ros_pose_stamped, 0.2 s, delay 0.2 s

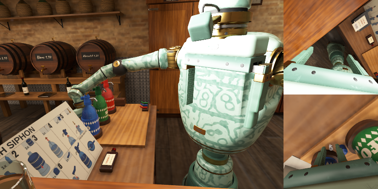R 477 -539 45, -13 20 -97, -91 -40 4, 31. L 428 221 409, 0 0 -100, 0 -100 0, 110. Base. Camera 686 374 531, -52 -79 -33, -83 56 -4
right_pose: {position: {x: 0.4770, y: -0.5395, z: 0.0446}, orientation: {x: -0.831, y: 0.544, z: 0.108, w: 0.049}}
right_gripper: {position: 0.0310}
left_pose: {position: {x: 0.4284, y: 0.2214, z: 0.4088}, orientation: {x: -1.000, y: 0.000, z: -0.002, w: 0.001}}
left_gripper: {position: 0.1100}
base: {forward: 0.0000, left: 0.0000, turn_left: 0.000}

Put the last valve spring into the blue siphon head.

right_pose: {position: {x: 0.4773, y: -0.5394, z: 0.0451}, orientation: {x: -0.831, y: 0.544, z: 0.106, w: 0.049}}
right_gripper: {position: 0.0000}
left_pose: {position: {x: 0.4280, y: 0.2216, z: 0.4089}, orientation: {x: -1.000, y: 0.000, z: -0.002, w: 0.001}}
base: {forward: 0.0002, left: 0.0001, turn_left: 0.000}
